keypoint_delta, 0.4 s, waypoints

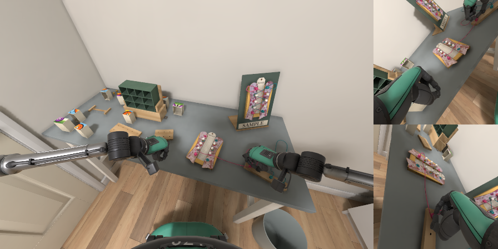R 280 517 251, 6 99 10, -58 -5 81, 0, tips 18 37 106, 19 52 107, 6 44 73, -9 40 66, -21 39 59. L -99 465 256, 0 100 0, -61 0 -79, 0, tips 14 -41 123, 18 -52 126, 6 -44 68, -10 -42 60, -22 -40 54. Base. Head 0 41. Camera 537, 0 72 69, 100 0 0

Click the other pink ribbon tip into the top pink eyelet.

R500501500504500496498500504t500504499i500496499m500500499r499500499l500500500 L500500500497500496503500504t501497498i500502499m500500500r500500500l500499499 B500500500
